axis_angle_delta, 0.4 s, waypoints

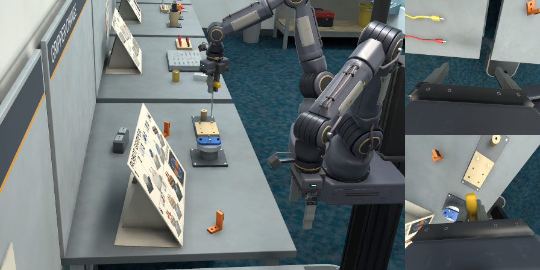R 437 -314 217, 0 1 -100, -84 -55 0, 17. L 321 502 207, 0 0 -100, 0 -100 0, 110. Base. Camera 714 1537 921, -12 -89 -43, -99 11 5

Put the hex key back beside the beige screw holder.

right position: -0.1 -10.0 -1.0; rotation: -0.02 0.00 1.00 31.1; gripper: 0.0
left position: 0.0 0.0 0.0; rotation: 0.80 -0.59 0.06 0.1
base: 0.0 0.0 0.0
